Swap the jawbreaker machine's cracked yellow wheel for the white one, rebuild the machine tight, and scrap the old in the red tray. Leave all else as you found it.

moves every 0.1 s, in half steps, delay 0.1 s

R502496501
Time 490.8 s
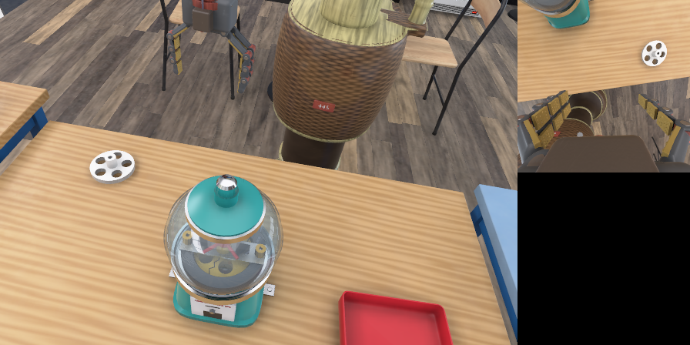C547 R486612419501600501403500526132e537466468

R505494497
R511490487
R523482468
R537472448500498500500
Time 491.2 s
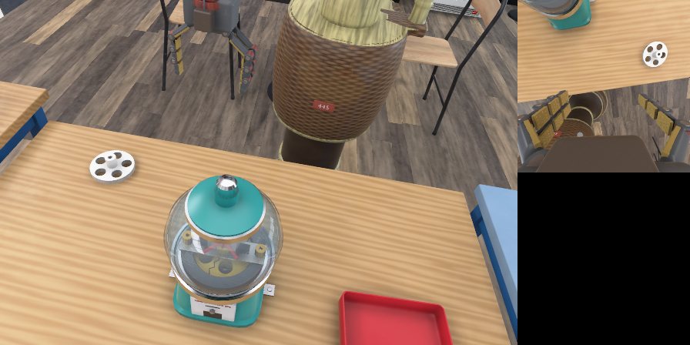C547 R488610415501600501403500526132e538465467

R550464428
R559458414500498500500
R565454404498498500500
R566450400
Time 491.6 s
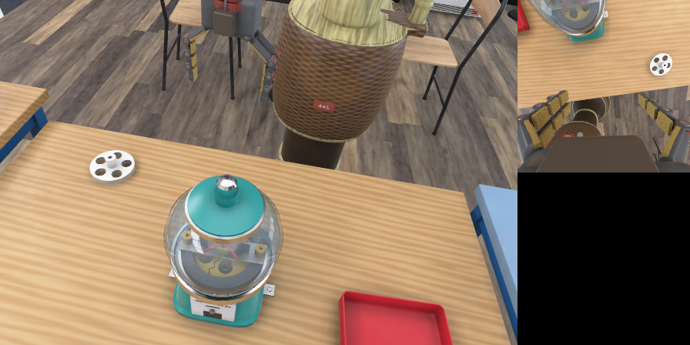C547 R498604401500600501403500525132e543465464

R567450401498498499500
R565452402500496498500
R565452402
R567452401498498499500
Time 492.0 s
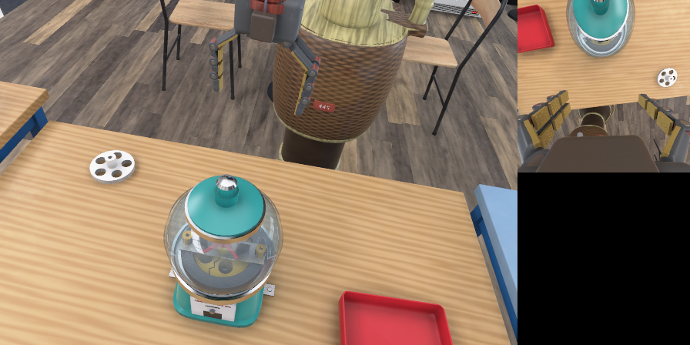C547 R513593377499600501403499523132e550465455

R567452401498498499500
R565452402498496499500
R563452402
R563454404
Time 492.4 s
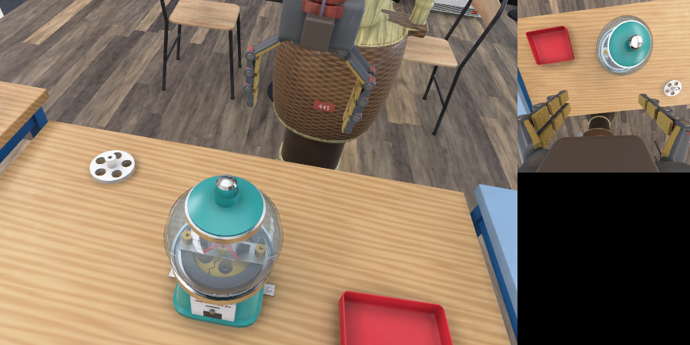C547 R527583355499600501402499521132e555468446

R557458412498498499500
R549462424
R534472446
R521480468
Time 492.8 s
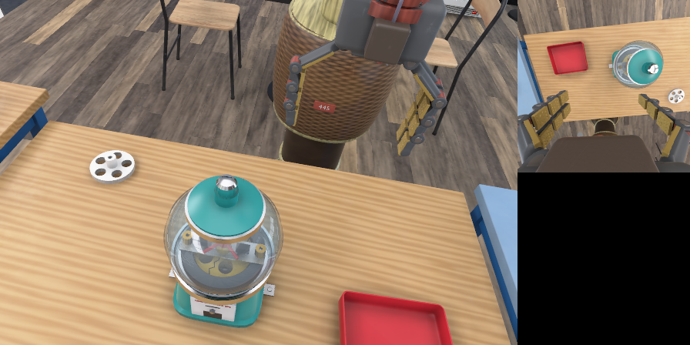C547 R537577340499600500402499520132e558472438

R509488486
R503492497
hold
hold
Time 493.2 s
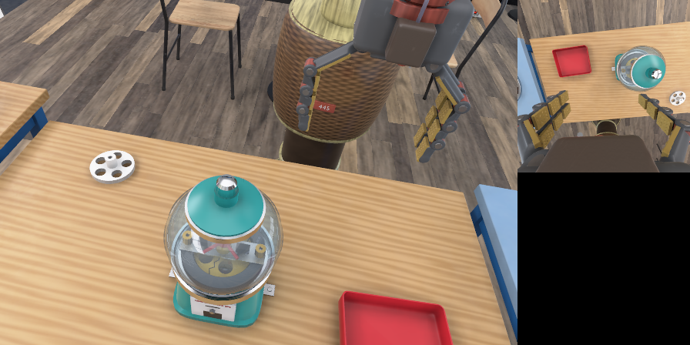C547 R539575336500600500402500520132e559473435

R499498502500498500500
hold
B500499500
B502490500
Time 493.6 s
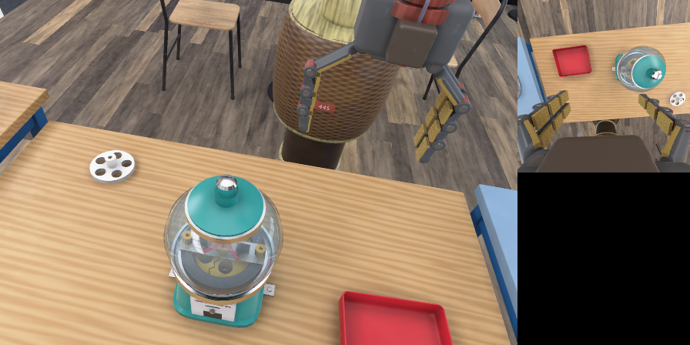C547 R539575336500600500402500519132e559473435

B505476500
B507462500
B509451500
B511445501
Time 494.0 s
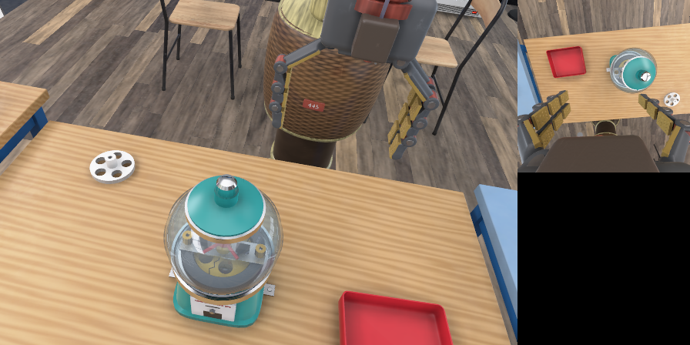C547 R528575337499600500402499519132e550473436

B511444501
B510450500
B507461500
B504475500
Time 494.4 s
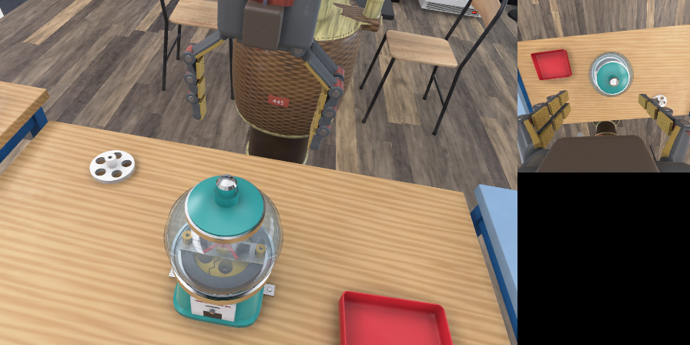C547 R503575339500600500402500519132e524473438

hold
hold
hold
hold
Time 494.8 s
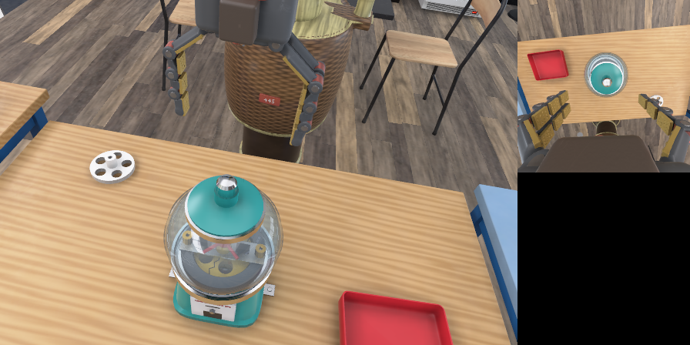C547 R502575339500600500402500519132e521473438

hold
hold
hold
hold
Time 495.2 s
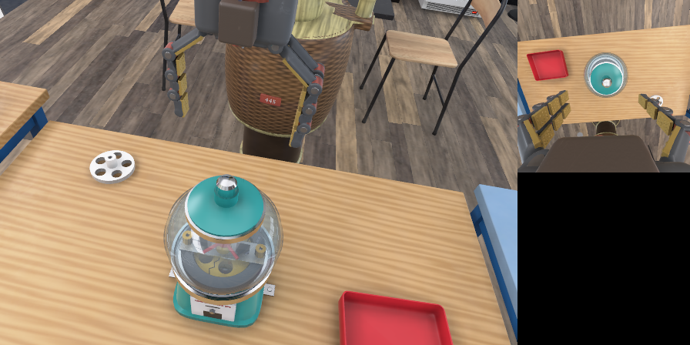C547 R501575339500600500402500519132e521473438

R499500504500512500460
R497502503500528500460
R495508503500552500460
R494512501500572500500
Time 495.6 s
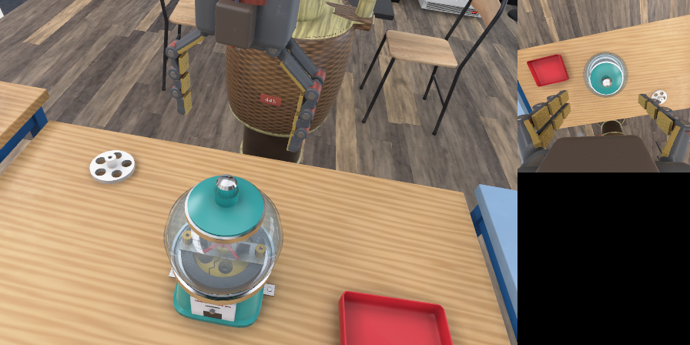C547 R501576339499600500408499539128e521474437

R495518503500590498460
R494518501498602499460
R495518503498606500460
R495518503500606500460
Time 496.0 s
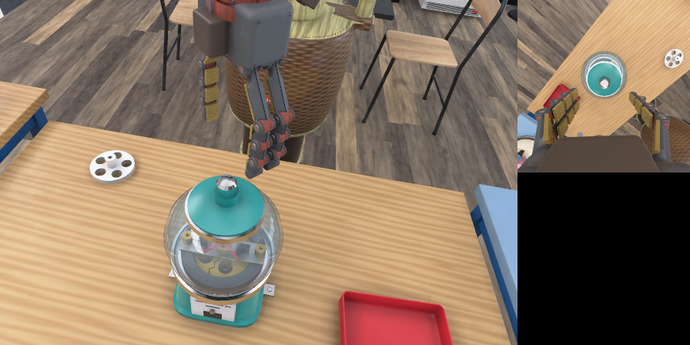C547 R500580339500600500447500585099e520475436

R497520503500606498460
R494520501500606498465
R495520503500606500500
R495520503498608500500
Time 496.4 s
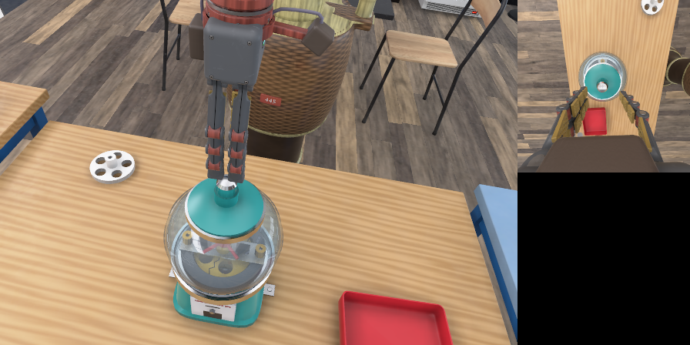C547 R499585339500600501522499597062e520477435

R495520503498608500500
R495518503498606499500
R495520503500604498500
R495520503500600500500
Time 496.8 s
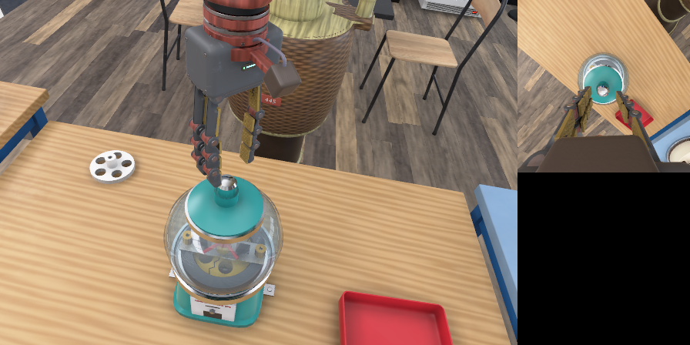C547 R499590339500600500589500545050e519478433

R494522501500580500500
R496522501498556500500
R497526503498530500500
R499526504500512500500
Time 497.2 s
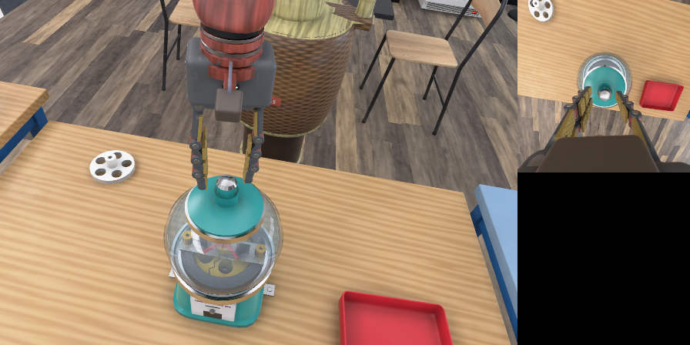C547 R498596339500600500600500503050e518480432

R499518504
hold
hold
hold
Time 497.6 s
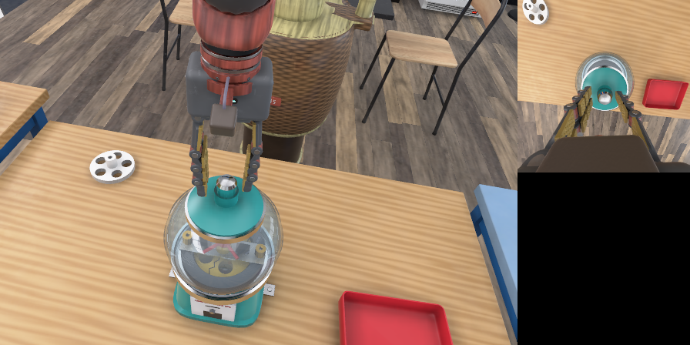C547 R498599339500600500600500502050e518482431

hold
hold
R497494505
hold
R497494505
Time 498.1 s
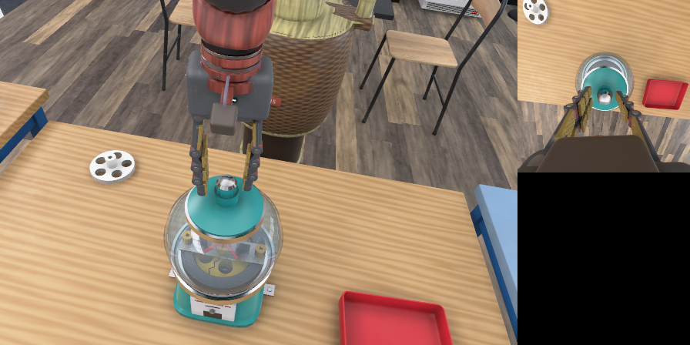C547 R498599339500600500600500502050e518481431

hold
hold
R500498500500502498474
R501500498498502499470
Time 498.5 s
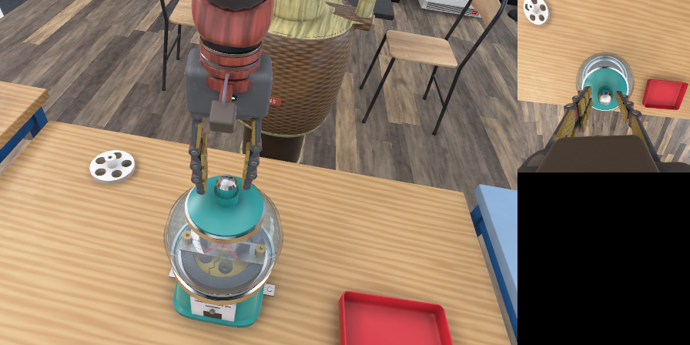C547 R498598339500600500600500501050e518481431

hold
R500498502
hold
hold
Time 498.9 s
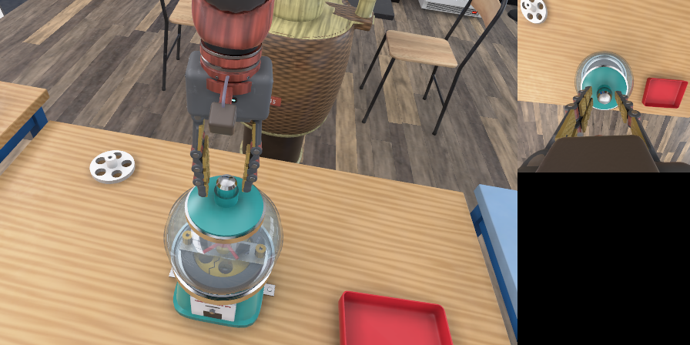C547 R498599339500600499600500501041e518481431

hold
hold
hold
hold
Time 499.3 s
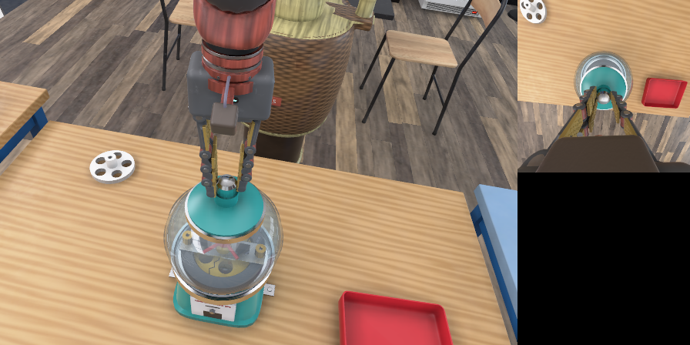C547 R499599339500600499600500501028e518481431

hold
hold
hold
R495496503500494500500
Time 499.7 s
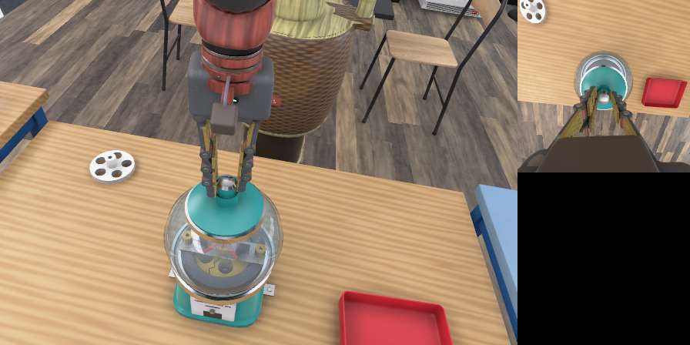C547 R499599339501600499600500501028e518481431

R495496503500466502500
R495496503500434502500
R495496503500406502500
R497496503499388502500
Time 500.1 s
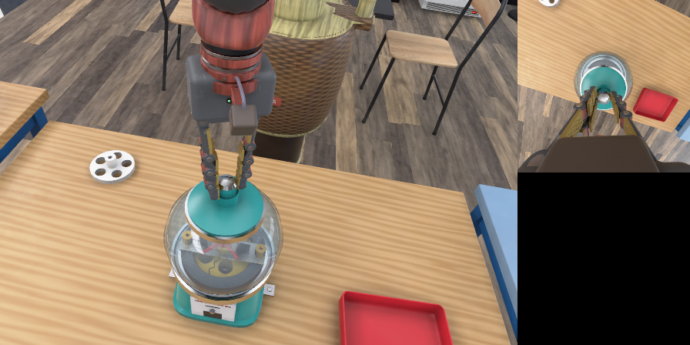C547 R498599339501600500591499541028e518482431

R497496503499380502500
R497496503499380502500
R497496505499380502500
R497496505499380502500
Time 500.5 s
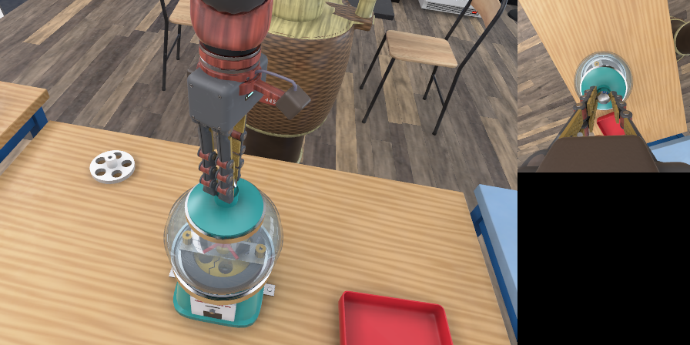C547 R498599338501600500528499596028e518482431

R497496505499378502500
R497496505499378502500
R497496505498380500500
R498496507498380500500
